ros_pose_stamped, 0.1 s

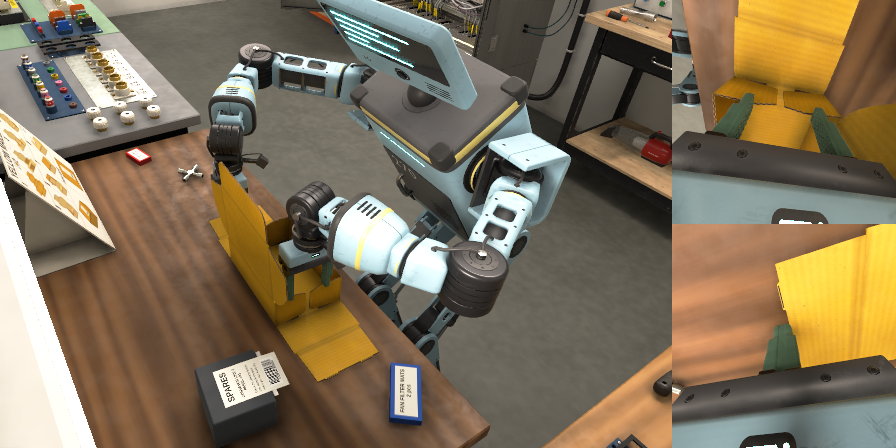R 510 -245 812, 0 0 -100, 0 100 0, 0. L 512 155 884, 2 0 -100, 100 -1 2, 73. Base. Camera 904 826 1688, -43 -64 -63, -85 52 5
right_pose: {position: {x: 0.5102, y: -0.2448, z: 0.8121}, orientation: {x: 0.001, y: -1.000, z: 0.001, w: 0.000}}
right_gripper: {position: 0.0000}
left_pose: {position: {x: 0.5116, y: 0.1551, z: 0.8845}, orientation: {x: 0.709, y: 0.705, z: 0.006, w: 0.005}}
left_gripper: {position: 0.0732}
base: {forward: 0.0000, left: 0.0000, turn_left: 0.000}

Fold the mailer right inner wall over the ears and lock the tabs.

right_pose: {position: {x: 0.5116, y: -0.2375, z: 0.8125}, orientation: {x: 0.001, y: -1.000, z: -0.001, w: 0.000}}
left_pose: {position: {x: 0.5114, y: 0.1567, z: 0.8711}, orientation: {x: 0.709, y: 0.705, z: 0.003, w: -0.002}}
left_gripper: {position: 0.0736}
base: {forward: 0.0001, left: 0.0001, turn_left: 0.000}
